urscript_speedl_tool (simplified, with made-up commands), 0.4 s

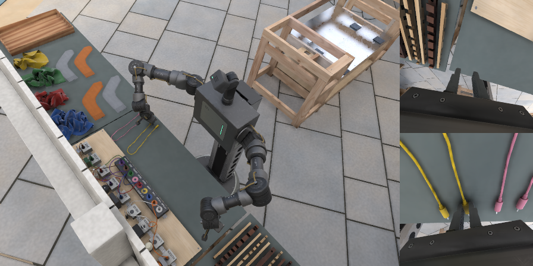R -193 1731 1235, 14 97 22, -84 0 55, 13. L 221 1503 453, 22 94 26, -76 0 65, 27. Base. Camera 1745, 8 83 56, 100 -9 0

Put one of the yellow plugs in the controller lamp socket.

right: speedl(in_tool([0.007, -0.018, -0.046, 0.05, 0.04, -0.01]), a=5)
right: rq_move(255)
left: speedl(in_tool([0.000, 0.000, 0.000, 0.00, 0.00, 0.00]), a=5)
left: rq_move(191)
set_base([0.000, 0.000, 0.000])
